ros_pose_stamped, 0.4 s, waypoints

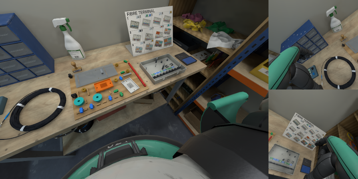R 428 -415 1423, 0 0 -100, 100 0 0, 72, tips 15 -12 123, 15 105 124, 6 43 74, -10 40 67, -21 39 60. L 361 378 1301, 0 -1 -100, -99 -16 0, 96, tips 15 12 123, 21 -106 124, 4 -106 125, -13 -107 122, -28 -104 102. Base. Head -18 52. Camera 94 -23 1365, 54 -19 -82, -30 -95 2
right_pose: {position: {x: 0.4278, y: -0.4152, z: 1.4226}, orientation: {x: 0.707, y: 0.707, z: 0.002, w: 0.002}}
right_gripper: {position: 0.0717}
right_thumb: {thumb_x: 0.0151, thumb_y: -0.0123, thumb_z: 0.1230}
right_index: {index_x: 0.0152, index_y: 0.1054, index_z: 0.1237}
right_middle: {middle_x: 0.0062, middle_y: 0.0433, middle_z: 0.0745}
right_ring: {ring_x: -0.0099, ring_y: 0.0400, ring_z: 0.0667}
right_little: {little_x: -0.0214, little_y: 0.0389, little_z: 0.0598}
left_pose: {position: {x: 0.3611, y: 0.3779, z: 1.3014}, orientation: {x: 0.763, y: -0.647, z: 0.003, w: 0.002}}
left_gripper: {position: 0.0960}
left_thumb: {thumb_x: 0.0151, thumb_y: 0.0120, thumb_z: 0.1231}
left_index: {index_x: 0.0211, index_y: -0.1057, index_z: 0.1242}
left_middle: {middle_x: 0.0040, middle_y: -0.1062, middle_z: 0.1253}
left_ring: {ring_x: -0.0125, ring_y: -0.1069, ring_z: 0.1215}
left_little: {little_x: -0.0281, little_y: -0.1044, little_z: 0.1022}
base: {forward: 0.0000, left: 0.0000, turn_left: 0.000}
head: {pan: -0.307, tilt: 0.906}

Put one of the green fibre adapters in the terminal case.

right_pose: {position: {x: 0.4308, y: -0.3962, z: 1.3992}, orientation: {x: 0.704, y: 0.710, z: 0.002, w: 0.001}}
right_gripper: {position: 0.0574}
right_thumb: {thumb_x: 0.0151, thumb_y: -0.0023, thumb_z: 0.1250}
right_index: {index_x: 0.0152, index_y: 0.0894, index_z: 0.1257}
right_middle: {middle_x: 0.0066, middle_y: 0.0431, middle_z: 0.0739}
right_ring: {ring_x: -0.0099, ring_y: 0.0401, ring_z: 0.0657}
right_little: {little_x: -0.0209, little_y: 0.0392, little_z: 0.0597}
left_pose: {position: {x: 0.3610, y: 0.3779, z: 1.3015}, orientation: {x: 0.763, y: -0.647, z: 0.003, w: 0.002}}
base: {forward: 0.0002, left: 0.0000, turn_left: 0.000}
